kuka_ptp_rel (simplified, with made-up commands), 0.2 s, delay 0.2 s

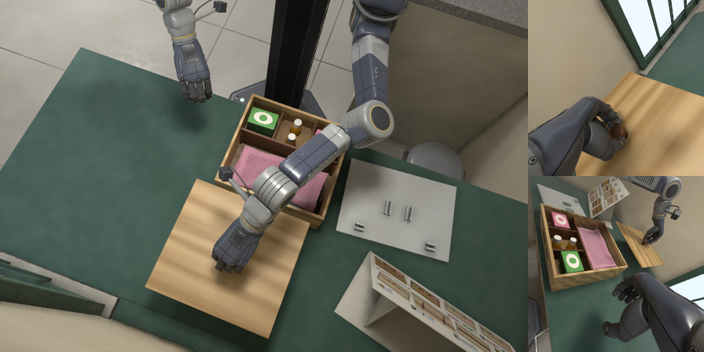R joints 73 90 -66 133 93 -74 24, 348 -156 180, -1 0 -100, 78 62 0, 49, tips 15 15 125, 21 79 126, 4 79 126, -12 79 122, -28 81 110. L joints 8 90 -64 37 65 -68 6, 727 66 179, 0 0 -100, -93 36 0, 21, tips 15 -31 124, 22 -67 126, 3 -67 126, -13 -60 121, -27 -62 109. Torso joints 502. Base. Camera 896 139 1130, -36 -6 -93, -32 94 7

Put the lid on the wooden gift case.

R: PTP_REL {A1 0.04, A2 -0.03, A3 -0.01, A4 -0.01, A5 0.01, A6 0.00, A7 -0.06}
L: PTP_REL {A1 3.33, A2 -1.21, A3 -0.10, A4 7.14, A5 -0.89, A6 -1.79, A7 3.36}
L: GRIP(6.6)
